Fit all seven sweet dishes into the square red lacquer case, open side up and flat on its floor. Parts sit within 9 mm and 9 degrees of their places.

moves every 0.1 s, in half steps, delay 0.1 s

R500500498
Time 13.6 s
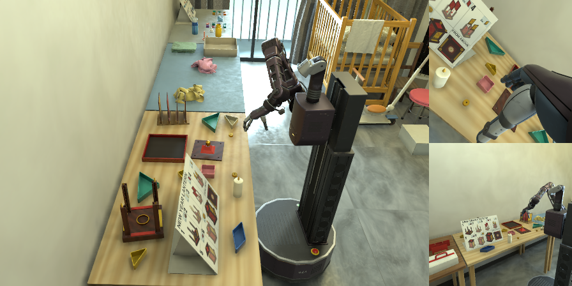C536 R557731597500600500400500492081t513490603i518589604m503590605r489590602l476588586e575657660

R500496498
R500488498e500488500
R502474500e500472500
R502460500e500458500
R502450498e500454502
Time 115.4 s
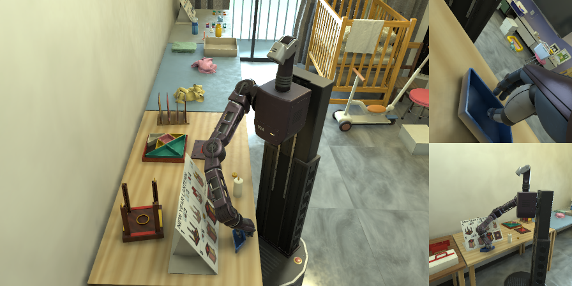C536 R541796496500600500594500534022t513522605i520556605m505556605r492534556l482533550e508723542

hold
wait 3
R500500504
hold
hold
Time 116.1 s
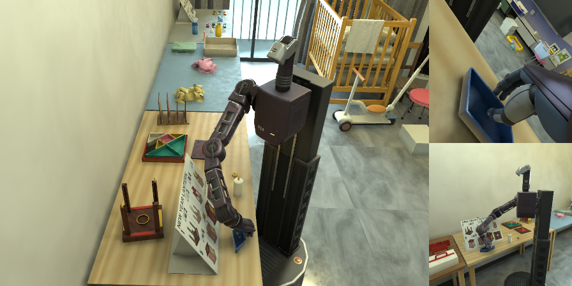C536 R541796496500600499594500534022t513522605i520556605m505556605r492534556l482533550e508723542

hold
Rt500506500i498496500m498495500
Rt501514498i498491497m498492497
Rt501514498i498491497m499491497
Rt502514497i499491497m500492496
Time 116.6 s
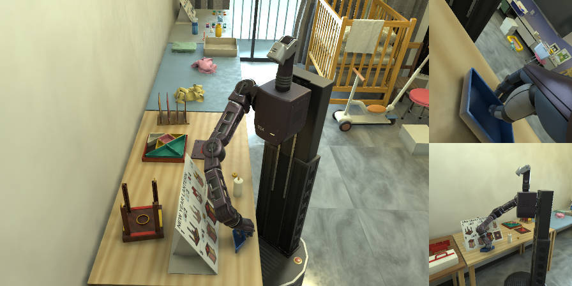C536 R541796496500600500594500534007t513530604i518550604m503550604r492534556l482533550e508723543

Rt502511497i499492497m501493497
Rt502515495i499492496m500493497
Rt502517493m500493497
Rt502519491
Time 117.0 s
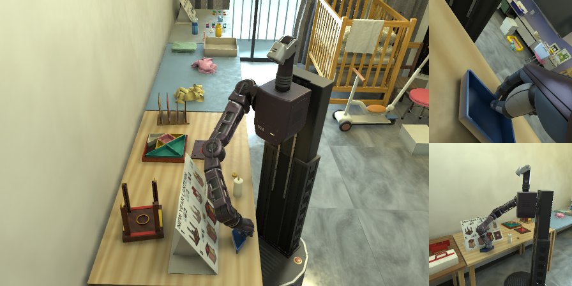C536 R541796496500600500594500534000t514536604i517547603m503545602r492534556l482533550e508723543

Rt502521489m501493496
Rm501492496
Rt501521488m501492495
hold
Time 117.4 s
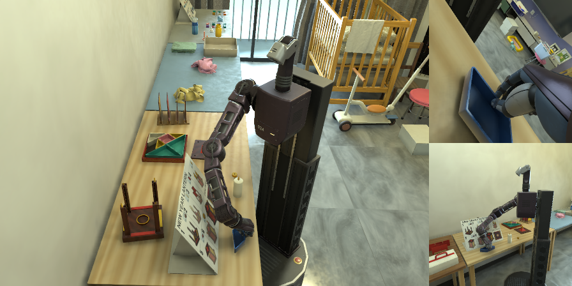C536 R541796496500600499594500534000t515538603i517549603m503545602r492534556l482533550e508723543

hold
R500474502
R498446506500502500500
R494418510500508500500e438452516
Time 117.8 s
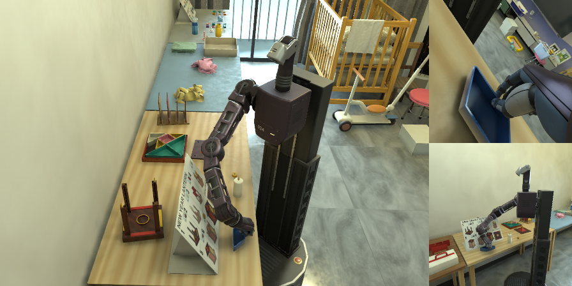C536 R540793496500600499594500534000t515538602i517550603m502544601r492534556l482533550e507722543

R491404518500514500500e427440524
R487394522502522502500
R483390527502528502500
R479388531504532502500
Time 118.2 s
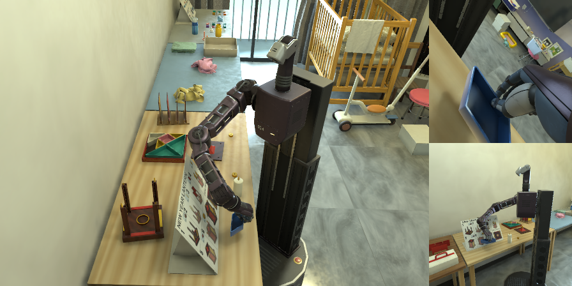C536 R538774499499600500597501523000t515538602i517550603m502544601r492534556l482533550e493711547

R475390533504532502500e437430548
R469392537506534504500e443424550
R465396537506536504500e448424558
R457402541508540506500
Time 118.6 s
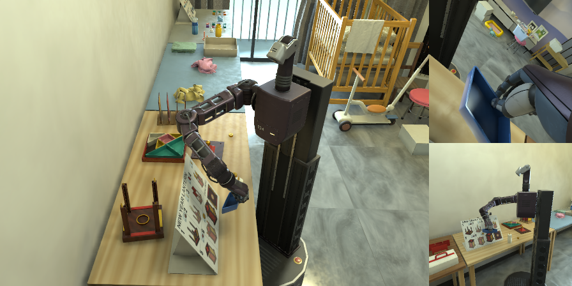C536 R532752506497600503600503500000t515538602i517550603m502544601r492534556l482533550e480697557

R451406545510542506500
R445412548510542504500
R439418552510542504500
R430430554510544504500e475452593
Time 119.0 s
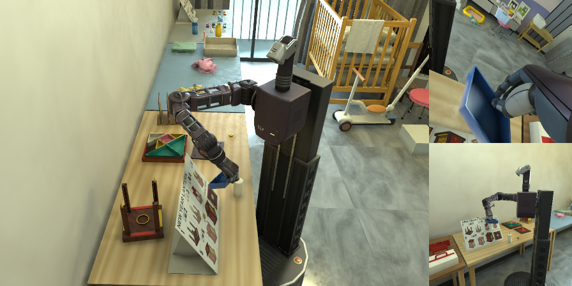C536 R521734516495599509596507471000t515538602i517550603m502544601r492534556l482533550e471684572

R422440558512544504500e481456599
R416450560512546502500e487468602
R414462560512546502500e493480604
R408472561510548502500e499490602
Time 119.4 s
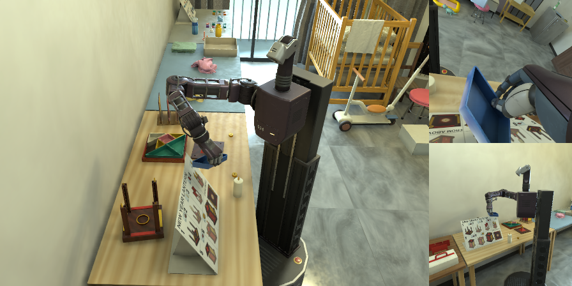C536 R505722528498598518582512444000t515538602i517550603m502544601r492534556l482533550e467676591

R406482563510548500500e505496600
R404490565508550500500
R406496565506550500500
R406502563506550500500
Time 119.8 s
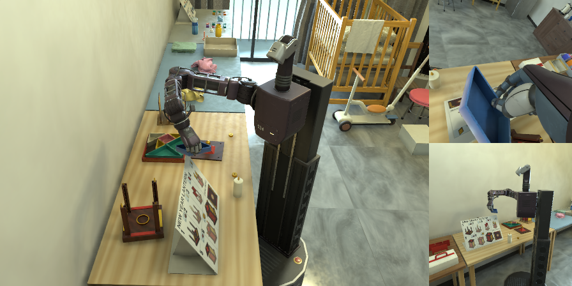C536 R486719541506597523558515420000t515538602i517550603m502544601r492534556l482533550e468675612

R404508563504550500500
R404514565502550500500
R406520567502550502500
R408524567500550502500
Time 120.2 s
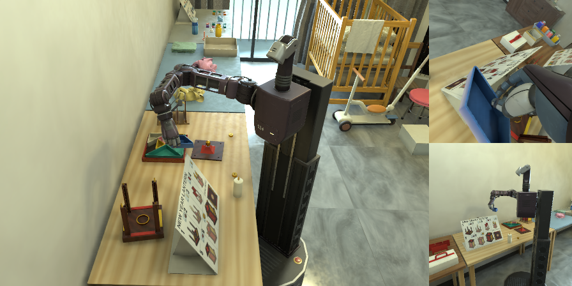C536 R466721554515597521527516405000t515538602i517550603m502544601r492534556l482533550e472678627

R410528567500548504500
R412530567498548504500
R414536568498550506500
R418540568496550508500
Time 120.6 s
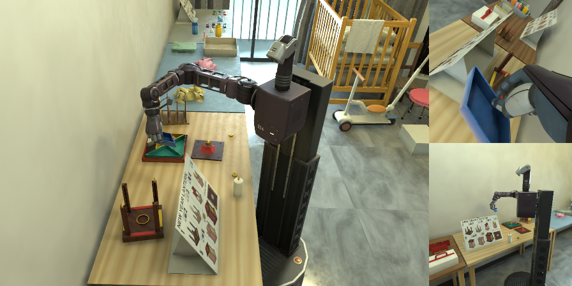C536 R448727568519597514494516401000t515538602i517550603m502544601r492534556l482533550e476681637

R422544568496548508500
R424550570498548510500
R428554572498548510500
R432558572498546512500
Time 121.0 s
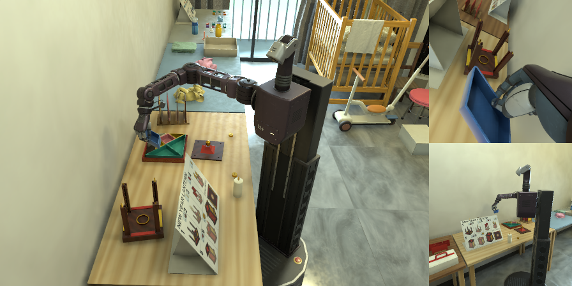C536 R432737582518598506460512409000t515538602i517550603m502544601r492534556l482533550e481684644

R438560574498546512500
R444566574500544512500
R450568575500544512500
R458570577502542512500
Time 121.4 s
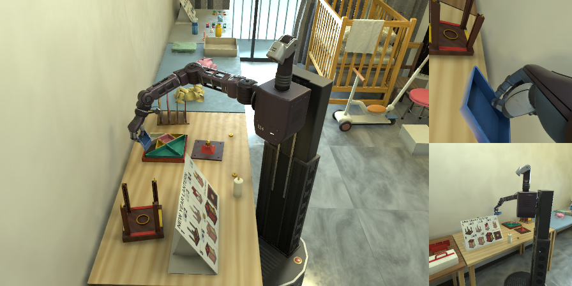C536 R419750597511599500433508426000t515538602i517550603m502544601r492534556l482533550e483686647

R464572579502540510500
R474574583502538510500
R482572585502538510500
R495568590502536508500
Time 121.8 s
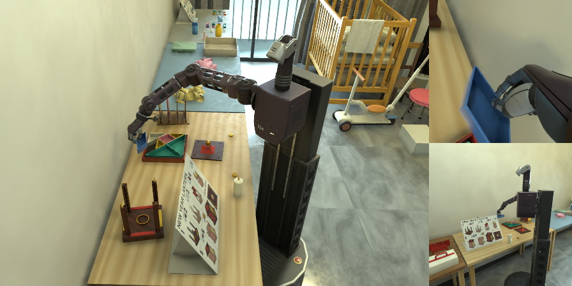C536 R412764614505600499415503447000t515538602i517550603m502544601r492534556l482533550e484688648

R505560594502534506500
R517554596504530504500
R525548589504528504500
R526540569502522502500
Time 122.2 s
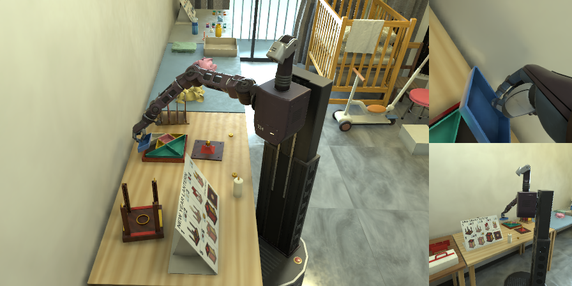C536 R413776633501600500405501468000t515538602i517550603m502544601r492534556l482533550e485690649

R524532553500516502500
R515518528500508500500
R506506508500504500500
R502498498
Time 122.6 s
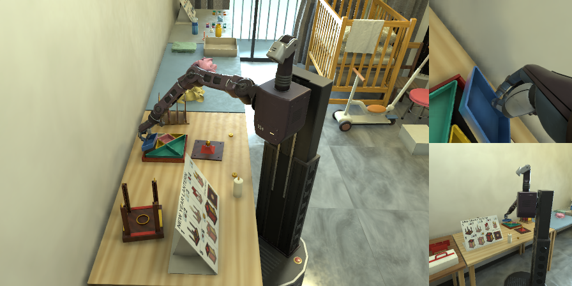C536 R416782643500600501403500477000t515538602i517550603m502544601r492534556l482533550e486691650

hold
R502496496
R502498494500496500500
R502498494500492498500
R500500496498488496500
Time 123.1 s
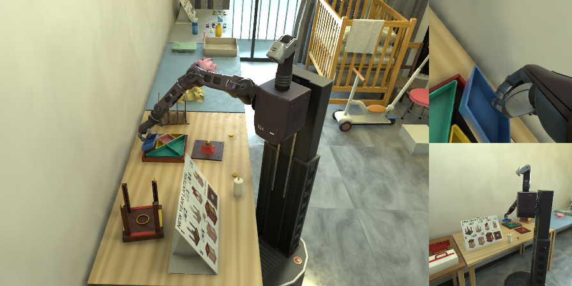C536 R416782642500600500403500477000t515538602i517550603m502544601r492534556l482533550e486691650

R500500496498488496500
R502502498498488498500
R502500498496486498500
R502504498496488498500
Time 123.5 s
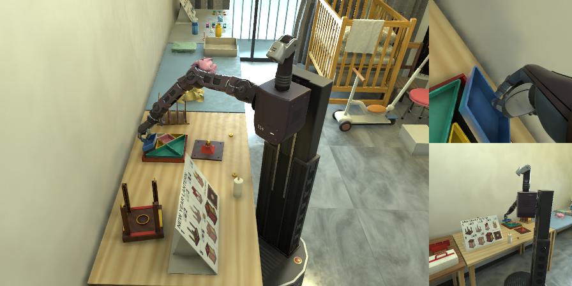C536 R416783642503600500405502469000t515538602i517550603m502544601r492534556l482533550e486693649

R502506500
R502508498
R502510498
R502510498
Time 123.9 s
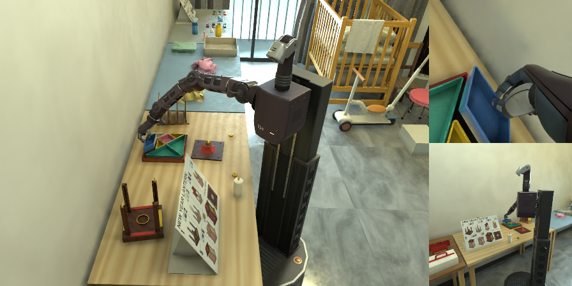C536 R416784642504600498407503464000t515538602i517550603m502544601r492534556l482533550e486697649

R502510498
R502512498
R502512498
R502510498e506522498
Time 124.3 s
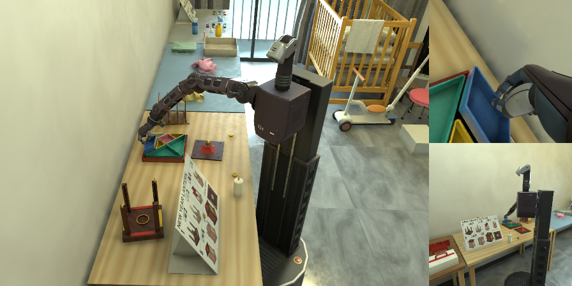C536 R416787642503600498407503464000t515538602i517550603m502544601r492534556l482533550e486699648

R502510498
R502510500
R502510498
R502510498
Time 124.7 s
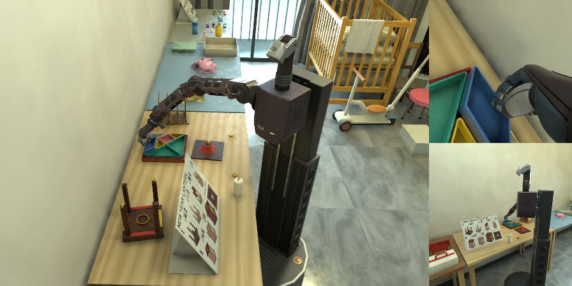C536 R416789642503600498407503464000t515538602i517550603m502544601r492534556l482533550e487703648

R502510498
R500510498
R502510498
R502510498
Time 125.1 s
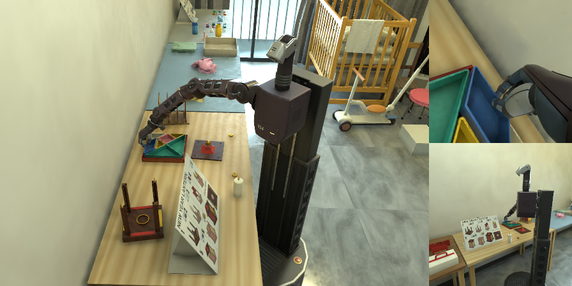C536 R416792642503600498407503464000t515538602i517550603m502544601r492534556l482533550e487706647

R502510498
R504508498
hold
hold
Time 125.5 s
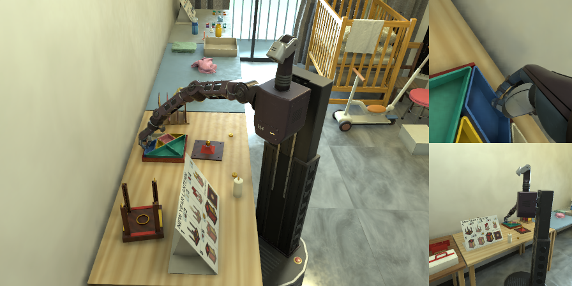C536 R416794642503600498407503464000t515538602i517550603m502544601r492534556l482533550e487709646

hold
hold
hold
hold
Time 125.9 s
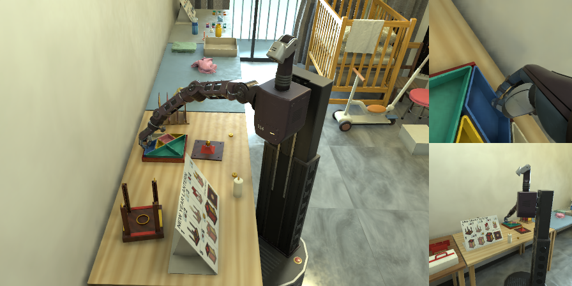C536 R416794642503600498407502464000t515538602i517550603m502544601r492534556l482533550e487709646

R502498496
hold
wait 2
R502496498t500515492i500493497m501495498
Rt500505497i500497499m500498499
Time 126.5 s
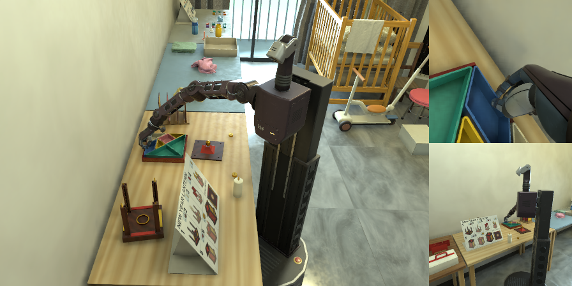C536 R416794642503600498407503464000t515538602i517550603m502544601r492534556l482533550e487708646

R502494500t500499500i500501500m500501500
R502490498t500497500i500503500m499503500e506500506
R502472496t500496500i500505500m499505500e504482516
R498454490t499476501i500521502m500520503e501462518
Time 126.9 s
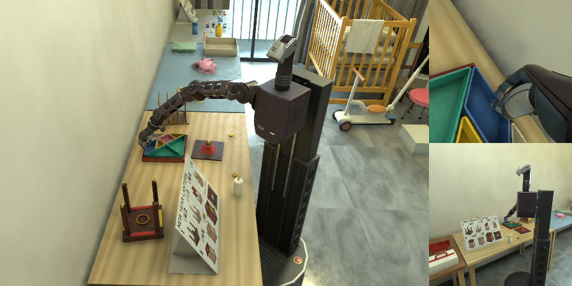C536 R416793642503600498407503464001t515535603i517551603m502546602r492534556l482533550e487708646

R489438474500500494500t498474501i501522502m500522503
R485432462500500486500t498479501i502515501m502517502
R497428468501500482500i502502500m503508501
R516428486501500482500
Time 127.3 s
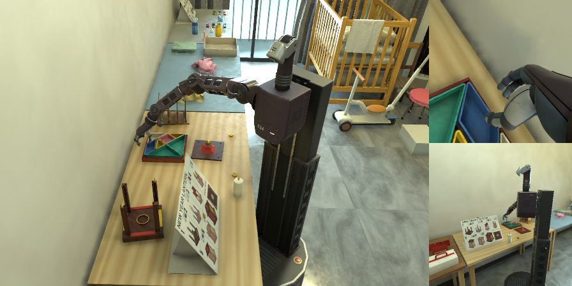C536 R414783638507600498407506464045t513512604i518572605m502567604r492534556l482533550e486699648

R536424503500500496500
R548424513498500512500m501501500
R552442513499500518500e531410529
R548468507500502516500e535450529
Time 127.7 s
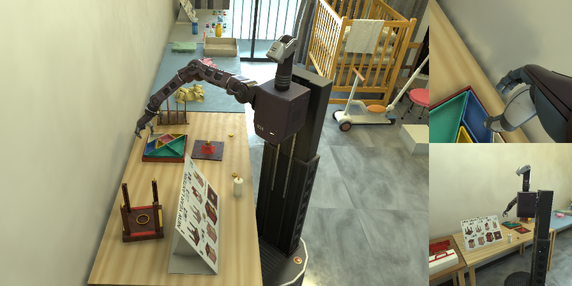C536 R420768637510599498407509464049t512508604i519570605m505570605r492534556l482533550e487680652

R530488501e525480519
hold
Ri501500500
R500500496
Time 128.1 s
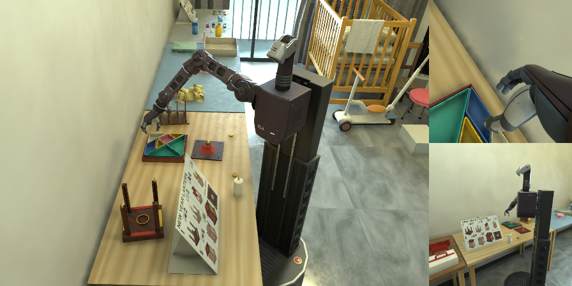C536 R426764639503600499406502465049t512508604i519570605m505570605r492534556l482533550e492673656

hold
hold
hold
hold
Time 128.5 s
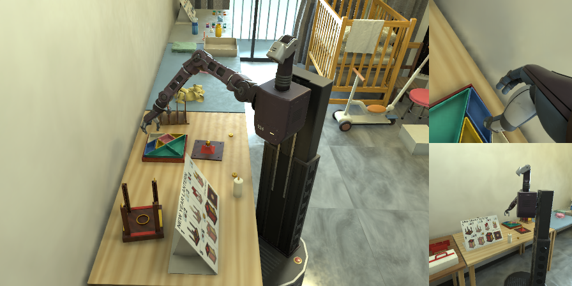C536 R426764639503600499406503465049t512508604i520570605m505570605r492534556l482533550e492673656

hold
hold
hold
hold
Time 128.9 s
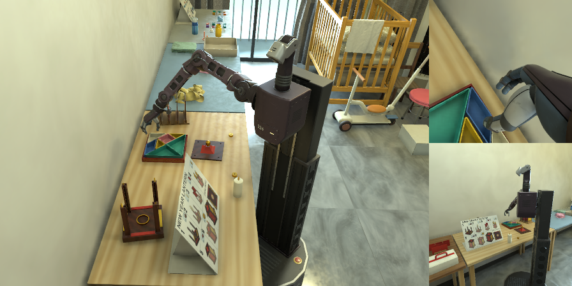C536 R426764639503600499406503465049t512508604i520570605m505570605r492534556l482533550e492673656

done
